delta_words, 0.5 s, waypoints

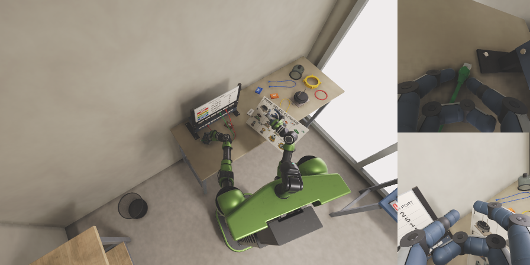R 460 1316 812, -7 15 99, 97 24 3, 0, tips 0 -14 147, 12 22 147, -12 -22 98. L -30 1689 771, -72 69 1, -31 -34 89, 0, tips 0 12 145, 12 -20 147, -12 22 97. Base. Camera 2552, -4 89 45, 100 5 0

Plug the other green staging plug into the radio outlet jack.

R away 1t500500500i500501500m500500499 L left 2 down 3 tipaway 0t500500500i500495501m500500500 B500500499
